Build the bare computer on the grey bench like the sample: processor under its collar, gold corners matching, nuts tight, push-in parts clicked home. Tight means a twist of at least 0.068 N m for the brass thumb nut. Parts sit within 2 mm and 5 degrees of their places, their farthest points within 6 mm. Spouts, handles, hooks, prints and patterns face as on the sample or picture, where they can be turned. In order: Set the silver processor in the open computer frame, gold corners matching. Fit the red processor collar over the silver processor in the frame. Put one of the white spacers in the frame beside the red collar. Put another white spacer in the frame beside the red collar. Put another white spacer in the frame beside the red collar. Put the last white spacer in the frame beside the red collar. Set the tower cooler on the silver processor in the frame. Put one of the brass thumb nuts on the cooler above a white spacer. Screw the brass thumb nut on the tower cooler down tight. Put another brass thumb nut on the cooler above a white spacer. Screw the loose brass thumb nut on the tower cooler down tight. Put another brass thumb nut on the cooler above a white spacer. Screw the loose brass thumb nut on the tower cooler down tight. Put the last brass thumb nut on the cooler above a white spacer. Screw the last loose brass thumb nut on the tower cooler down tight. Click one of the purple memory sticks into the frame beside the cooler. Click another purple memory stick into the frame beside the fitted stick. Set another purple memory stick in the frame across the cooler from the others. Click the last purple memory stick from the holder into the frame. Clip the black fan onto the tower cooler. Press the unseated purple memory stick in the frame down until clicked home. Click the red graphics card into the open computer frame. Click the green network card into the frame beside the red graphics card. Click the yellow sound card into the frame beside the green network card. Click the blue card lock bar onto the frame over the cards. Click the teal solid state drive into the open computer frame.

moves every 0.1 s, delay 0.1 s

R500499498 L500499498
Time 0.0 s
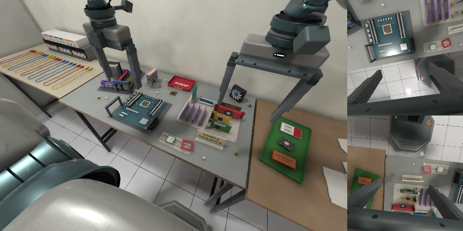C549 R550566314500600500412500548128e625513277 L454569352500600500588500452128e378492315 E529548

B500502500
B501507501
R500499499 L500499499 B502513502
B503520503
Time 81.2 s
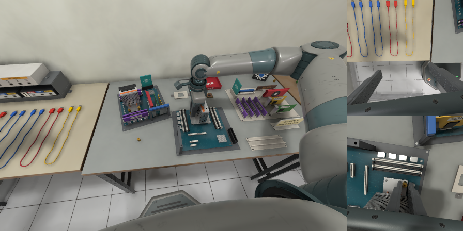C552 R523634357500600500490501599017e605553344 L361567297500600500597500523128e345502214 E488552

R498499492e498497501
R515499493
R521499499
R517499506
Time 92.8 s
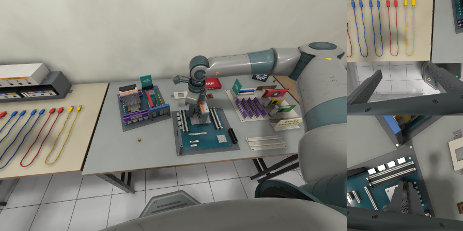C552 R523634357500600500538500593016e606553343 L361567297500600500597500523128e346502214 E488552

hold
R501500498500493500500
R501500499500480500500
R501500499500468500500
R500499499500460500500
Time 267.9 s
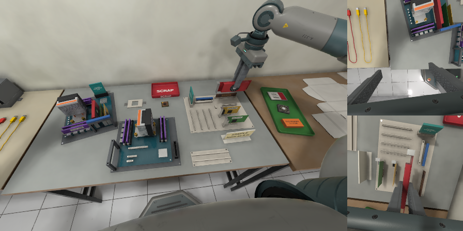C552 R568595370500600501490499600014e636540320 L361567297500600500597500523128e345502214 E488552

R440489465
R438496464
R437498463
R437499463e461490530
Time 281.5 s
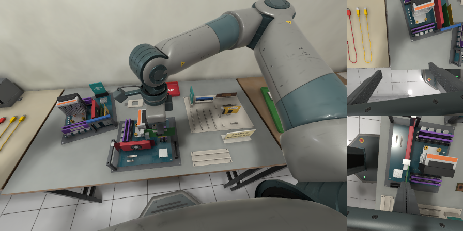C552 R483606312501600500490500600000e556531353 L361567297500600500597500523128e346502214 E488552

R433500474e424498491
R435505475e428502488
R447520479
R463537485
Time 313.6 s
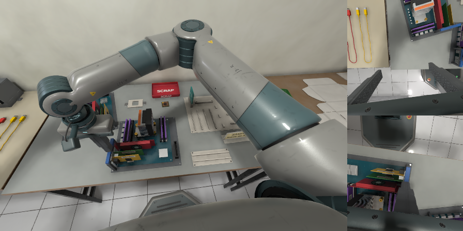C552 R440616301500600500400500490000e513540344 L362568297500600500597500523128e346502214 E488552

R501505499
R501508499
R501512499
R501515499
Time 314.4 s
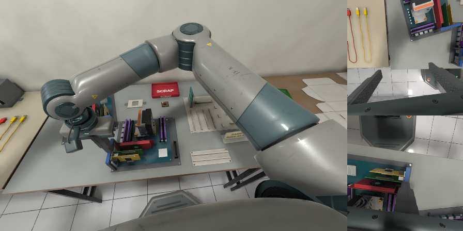C552 R439619302499600500400499490000e512542344 L361568298500600500597500523128e345502215 E488552

R501506499
R501504499
R501502499
hold
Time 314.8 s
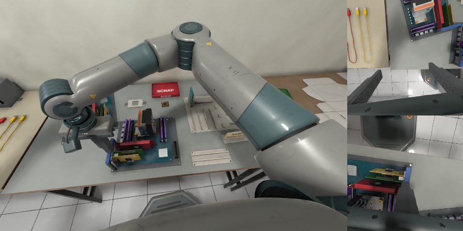C552 R440618301501600500400501490000e512542344 L361568298500600500597500523128e346502214 E488552

hold
hold
hold
R501499499
R501497499500500500520
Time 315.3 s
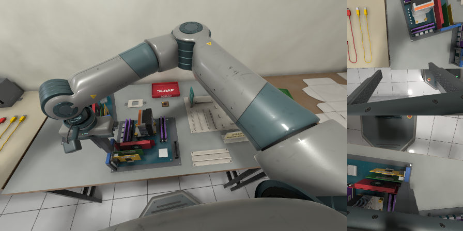C552 R440618301500600500400500490000e512542344 L361568297500600500597500523128e346502214 E488552

hold
hold
hold
hold
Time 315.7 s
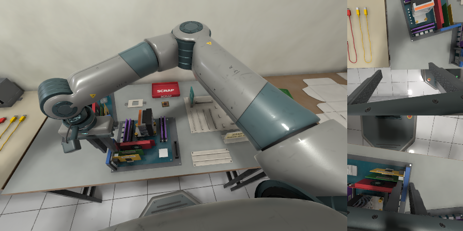C552 R440618301501600500400501490020e512541344 L362568297500600500597500523128e346502214 E488552

R501503499
R501506499
R501508499
hold
R501503500
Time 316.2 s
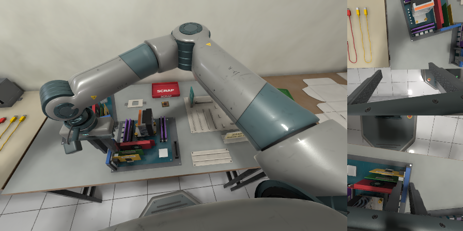C552 R440620301501600500400501490020e512543344 L362568297500600500597500523128e346502214 E488552

hold
hold
R501499499500500501480
hold
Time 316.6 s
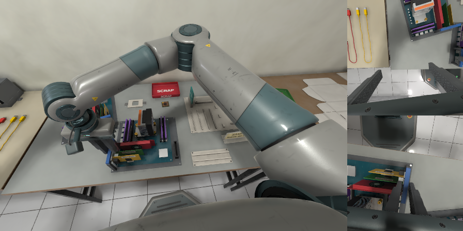C552 R440620301501600500400501490020e512543344 L362568297500600500597500523128e346502214 E488552

R502499499500500500500
hold
hold
R503498499
R503497499
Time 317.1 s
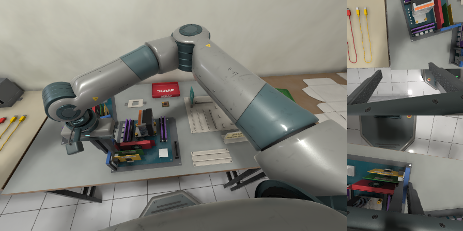C552 R440620301500600500400500490011e513543344 L362568297500600500597500523128e346502214 E488552

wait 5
R503498499
R503500499500500500510
R503500499500500500507
hold
hold
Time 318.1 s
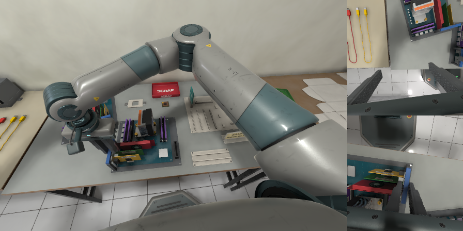C552 R440620301500600500400500490018e513543344 L362568297500600500597500523128e346502214 E488552

R500497499
R502484500500503500500
R506470504500507500500
R517460515500514500500
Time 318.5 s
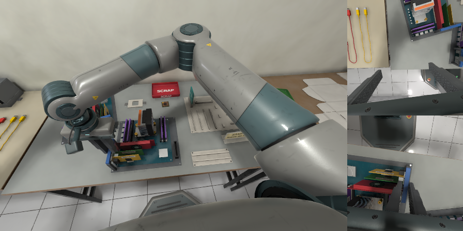C552 R440617301500600500400500493018e514541344 L362568297500600500597500523128e346502214 E488552

R530460527500520500540
R541469538500523500540
R548480545500525500540
R552490548500525499530e563492516
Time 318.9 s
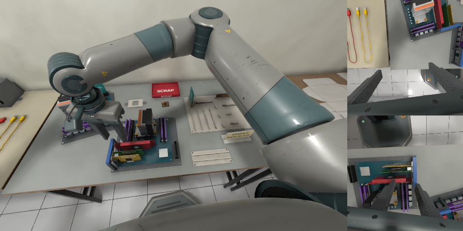C552 R451606312499600500401499516063e528534349 L362568297500600500597500523128e346502214 E488552

R553495550500526499500e564494513
R554498550500526499500
R554498550500526500500
R554499549500525500500
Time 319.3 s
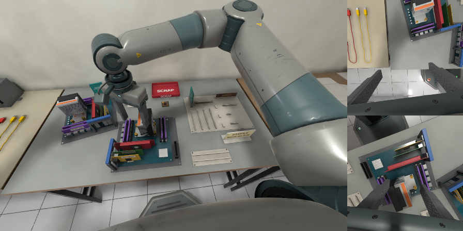C552 R468605328500600500410500544084e549532352 L361567297500600500597500523128e346502214 E488552

R554499550500525500500
R554499550500525499500
R554499550501526499500
R554499550501526499500e553502494
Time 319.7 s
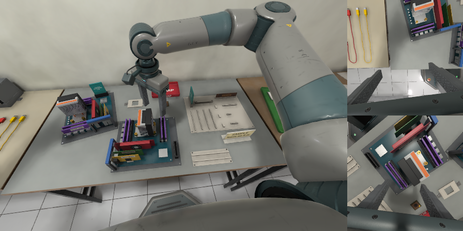C552 R484605345500600499426500567084e569534352 L361567297500600500597500523128e346502214 E488552

R554499550501526500500e550502492
R554499550500525500500e549501490
R554499550500525500500
R554499550501525500500
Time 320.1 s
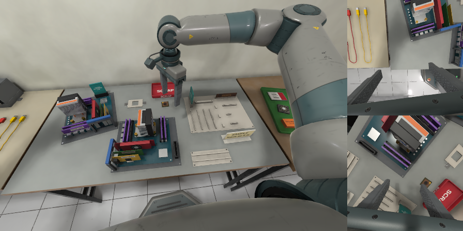C552 R501605361500600499448500585084e586534349 L361568297500600500597500523128e346502214 E488552

R553500550501526499500
R553504549501526499500
R551509547500525499500
R541519537501522500500
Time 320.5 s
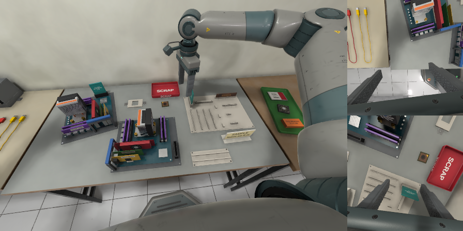C552 R518606377500600499474501597084e597536346 L361567297500600500597500523128e346502214 E488552

R529526526501517500500
R516523513501511500500
R508513506
hold
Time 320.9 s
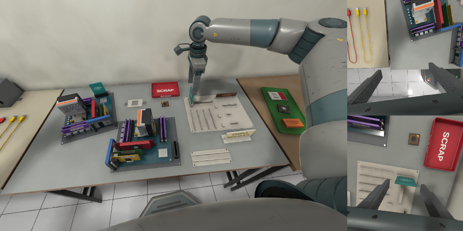C552 R525613384500600500489500599084e601540345 L361567297500600500597500523128e345502213 E488552

hold
hold
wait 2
R501511499e498502501
R501521499
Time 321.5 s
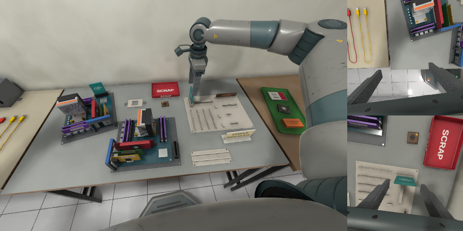C552 R525613384500600500490500599084e601540345 L361567297500600500597500523128e345502214 E488552

R501527499
R501524500
R501517500
R501509499
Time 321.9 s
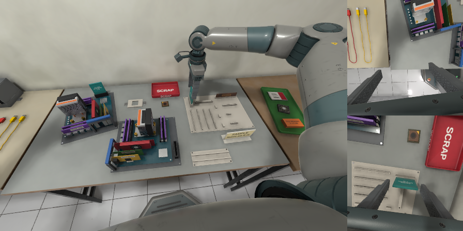C552 R525621384500600500490500599084e600544345 L361567297500600500597500523128e346502213 E488552

R501504499
hold
hold
R501499499500500500470
